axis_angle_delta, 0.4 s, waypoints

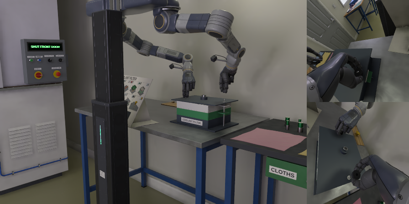R 403 -322 1071, 0 0 -100, 63 77 0, 23, tips 15 25 125, 24 64 126, 6 64 125, -10 43 56, -22 42 51. L 398 -51 1016, 0 0 -100, 72 69 0, 20, tips 13 -28 124, 25 -63 125, 5 -65 125, -10 -43 56, -22 -42 51. Base. Camera -881 -1180 1270, 66 73 -17, 74 -67 -1

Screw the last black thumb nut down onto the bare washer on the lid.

right position: 0.0 0.0 0.0; rotation: -0.12 -0.09 -0.99 0.5; gripper: 0.8; thumb: 0.2 1.6 -0.4; index: -0.2 -1.1 -0.3; middle: 0.0 -0.3 -0.1; ring: 0.0 -0.1 0.1; little: 0.1 0.0 0.1
left position: 0.1 0.0 0.0; rotation: 0.00 -0.02 1.00 17.0; gripper: 0.6; thumb: 0.6 -3.8 -1.8; index: -0.5 2.2 -1.0; middle: 0.0 1.9 -0.9; ring: 0.0 0.0 0.0; little: 0.1 0.0 0.0
base: 0.0 0.0 0.0
